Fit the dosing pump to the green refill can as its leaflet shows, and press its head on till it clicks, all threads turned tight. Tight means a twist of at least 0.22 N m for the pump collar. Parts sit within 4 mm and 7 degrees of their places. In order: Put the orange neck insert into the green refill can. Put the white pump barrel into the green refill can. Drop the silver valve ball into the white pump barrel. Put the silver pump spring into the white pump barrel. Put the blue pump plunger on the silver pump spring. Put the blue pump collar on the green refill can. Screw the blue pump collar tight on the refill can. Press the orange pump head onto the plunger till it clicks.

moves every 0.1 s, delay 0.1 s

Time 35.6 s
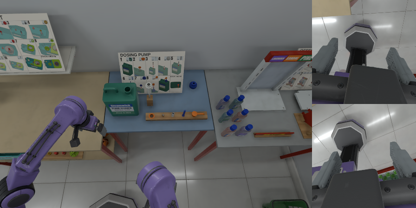C564 R500671255500600500598500479094e521657185 L431683307500600500598500480094e382663249

hold
R500498500 L500498500
R500494500e500494500 L500494500e500494500
R500487500e500487500 L500487500e500486500
R499479500e501479500 L500479500e499477500
R499472499e499473500 L499471500e501475501
R499466499e495468500 L499465500e506478503
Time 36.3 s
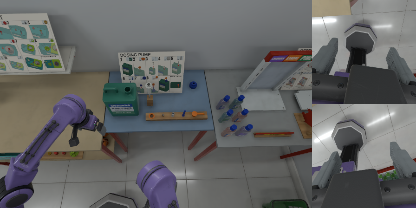C564 R501666255500600500598500479094e521651185 L432678307500600500598500480094e383658249

R500466500e496468500 L500466500e506477502
R500467500e496468500 L500468500e505476502
R500470500e499470500 L500470500e503474501
R500470500e499471500 L500471500e502473501
R500472500e501473500 L500472500e499471500
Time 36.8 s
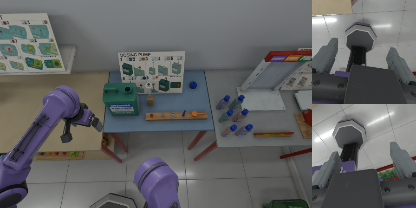C564 R500653255500600500598500479094e519639185 L431665307500600500598500480094e384648249

R500472500e501473500 L500473500e499470499
R500473500e501473500 L500473500e499471500
R500473500e501473500 L500472500e500472500
R500472500e500472500 L500472500e500473500
R500472500e500472500 L500471500e501473500
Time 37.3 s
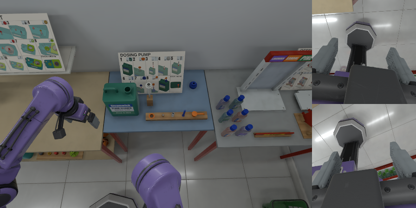C564 R500642255500600500598500479094e520628185 L431654307500600500598500480094e384637249

R500472500e500472500 L500472500e501472500
R500472500e500472500 L500472500e500471500
R500474500e502473500 L500474500e497469499
R500478500e505476500 L500478500e493465497
R500485500e505483500 L500484500e493472497
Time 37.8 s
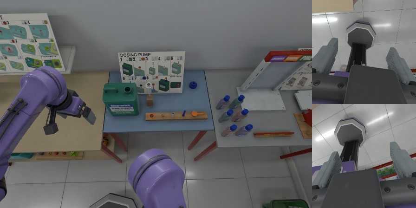C564 R501631255500600500598500479094e520617185 L431643307500600500598500480094e384625249

hold
hold
hold
R499499500
hold
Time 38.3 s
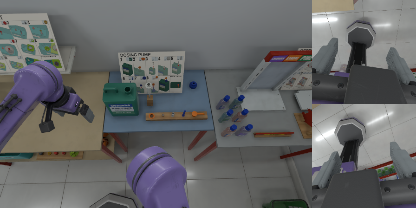C564 R501629255500600500598500479094e521615185 L432640307500600500598500480094e382621249

hold
hold
B500500494
B500500483
B500500467
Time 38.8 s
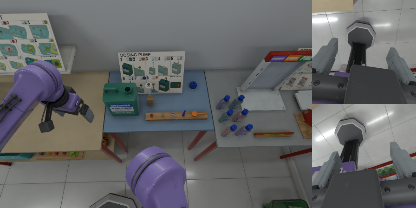C564 R501628255500600500598500479094e521614183 L432640307500600500598500479094e384621249

R502500498 B500500453
L503500498 B500500440
B500500431
R501499498 L502500498 B500500424
B500500421
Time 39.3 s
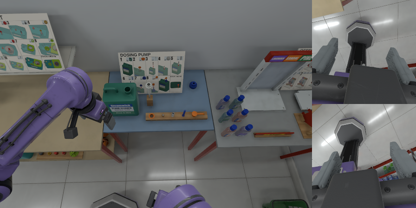C564 R515628236500600500592500460094e521615160 L458640300500600500592500461094e400621253

R500499499 B500500421
B500500425
B500500431
B500500440
B500500452
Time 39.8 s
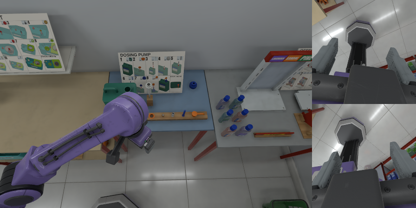C564 R528628206500600500578500438094e513615132 L489640283500600500578500438094e421621253

R498499502 B500500466
L498500502 B500500481
R498500503 L498500503 B502500494
R499500503 B508500500
L499500503 B518500501
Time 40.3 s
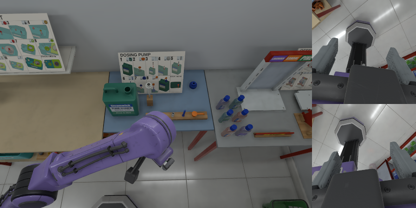C564 R530628196500600500573500431094e511615127 L498640276500600500573500431094e426621253

B528500501
B538500501
L504502503 B547500500
B554500500
B560500500
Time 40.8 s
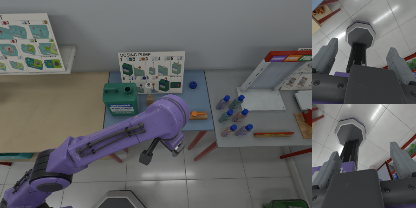C564 R542628210500600500573500431094e525614141 L510640290500600500573500432094e440621268

B566500500
B571500500
B573500500
B574500500
B575500500
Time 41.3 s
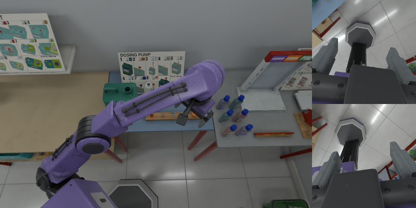C564 R566628235500600500573500431094e549614167 L534640315500600500573500432094e464621294

B574500500
B570500500
B566500500
B560500500
B554500500
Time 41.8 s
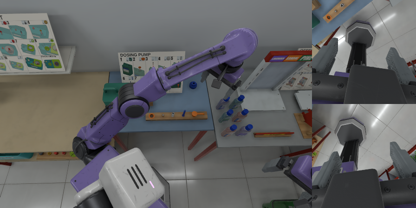C564 R590628261500600500573500431094e573614193 L558640341500600500573500432094e488621319

B546500500
B538500500
B528500500
B518500500
B509500500
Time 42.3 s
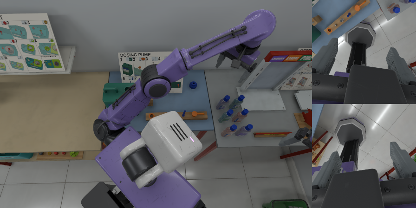C564 R604629276500600500573500431094e585614205 L572640356500600500573500432094e500621332

B502500504
B499500513
B499500525
R499500502 L498500502 B500500536
B500500545
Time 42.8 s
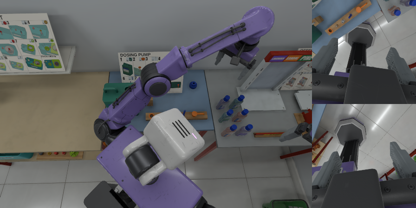C564 R603628281500600500576500435094e588614212 L567640359500600500576500435094e495621333

R500500504 B500500554
B500500563
R498499500 L498499499 B500500570
B500500576
B500500581
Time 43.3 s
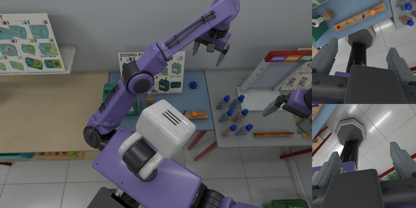C564 R595628306500600500588500452094e595614236 L543640375500600500588500452094e477620333

L499500501 B500500585
R499500501 B500500586
B500500586
B500500586
B500500584
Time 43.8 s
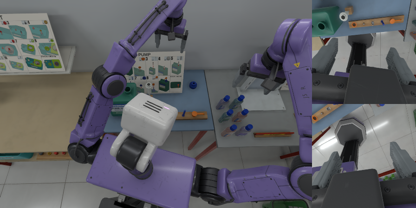C564 R574628336500600500598500480094e595614269 L505640387500600500598500480094e454620327

B500500580
B500500574
B500500568
B500500561
B500500553
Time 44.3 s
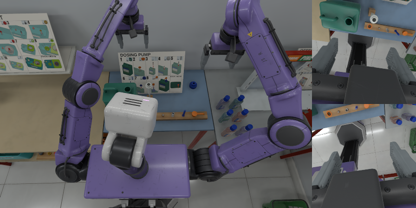C564 R549628357500600500600500506094e587614296 L469640387500600500600500507094e436620317

R501500499 L501500499 B500500543
B500500532
R502500499 L502500500 B500500522
B500500511
R503500499 L503500500
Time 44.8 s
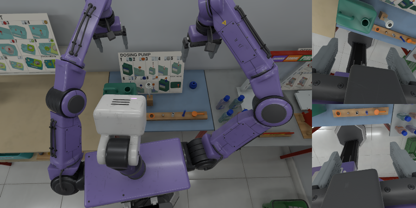C564 R536628364500600500598500519094e583614307 L452640384500600500598500519094e430620311

L502500500
hold
hold
hold
hold
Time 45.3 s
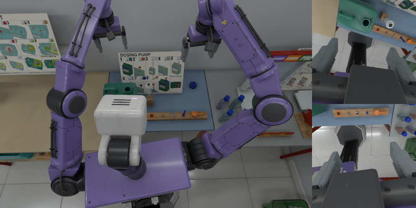C564 R537628363500600500598500519094e583614307 L453640384500600500598500519094e430620311

R500500500
R501502502501499499500
R502505504503498496500
R503508508505496494500
R504511511507494491500
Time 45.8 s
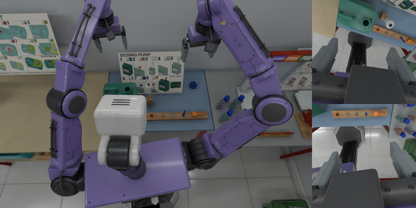C564 R537630364503600502598496521094e583615307 L453640384500600500598500519094e430620311

R504514516509492488500
R505516519511489486500e501501501
R504518523513487484500e501502501
R502518526516483482500e502502501
R498518530518480481500e503504503
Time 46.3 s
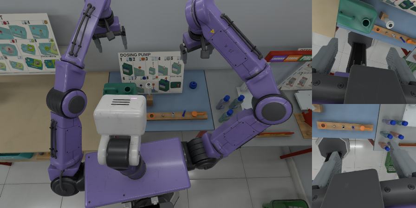C564 R539636372520596519591474533094e583616308 L453640384500600500598500519094e430621311

R493516532521477479500e504504504
R486515534523473479500e504505504
R477513533524469479500e505505504
R465513531525464479500e505506504
R453512526526460479500e505507505
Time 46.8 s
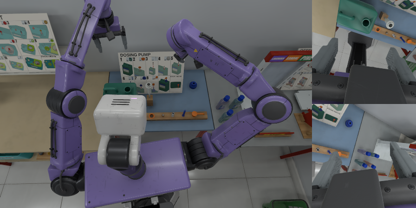C564 R533642385531576557562439548094e585617309 L453640384500600500598500519094e430620311

R443512523528457479500e504507506
R437511524530455478500e503507508
R432512525532453476500e500506511
R424517518532449473500e498505513
R414527502530444472500e496505515
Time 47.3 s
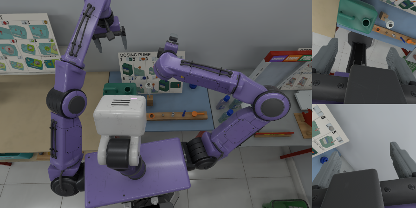C564 R508647395503538592508408538094e585619313 L453640384500600500598500519094e430620311

R404541477526438471500e496506515
R401557449521433471500e496507516
R404565426518430469500e496508516
R414555417518431468500e496509516
R426535421523434469500
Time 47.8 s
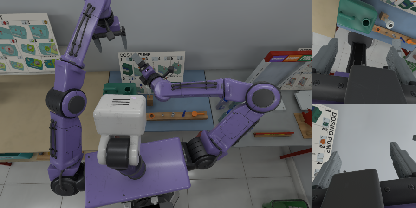C564 R471667377436523573456411489094e582621319 L453640384500600500598500519094e430620311

R438516430528438470500
R451508436533440472500
R464508440536441474500
R478512443538442476500
R491517449538444477500
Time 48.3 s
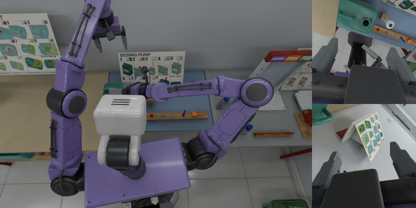C564 R452672350408536517466450420094e580624325 L453640384500600500598500519094e430620311

R503521457539446478500
R513524465538447479500
R521526474537448480500
R528527484535450481500e495511514
R533527494534452482500e495511513
